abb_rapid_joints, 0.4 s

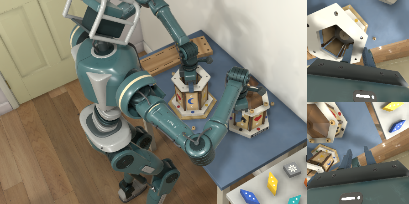R joints 108 89 -94 118 -83 102 -126, 340 -412 242, 0 0 -100, -42 -91 0, 36. L joints 120 -14 -114 91 -58 62 56, 326 -133 181, 0 0 -100, -57 -82 0, 30. Torso joints 405. Base. Camera -323 -1111 1413, 28 61 -74, 84 -53 -12
T_ROB_R: MoveAbsJ [107.9,88.9,-94.3,117.7,-83.4,101.8,-125.8], vmax, fine, tool0;
T_ROB_R: g_MoveTo 36.3;
T_ROB_L: MoveAbsJ [119.8,-13.9,-113.9,91.3,-57.8,62.0,56.1], vmax, fine, tool0;
T_ROB_L: g_MoveTo 30.1;
Set_torso [405.1];
Set_base [0.0,0.0,0.0];

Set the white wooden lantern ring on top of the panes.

T_ROB_L: MoveAbsJ [119.5,-14.0,-114.4,91.5,-58.2,61.3,56.3], vmax, fine, tool0;
T_ROB_L: g_MoveTo 18.7;
Set_base [-0.1,0.0,0.0];
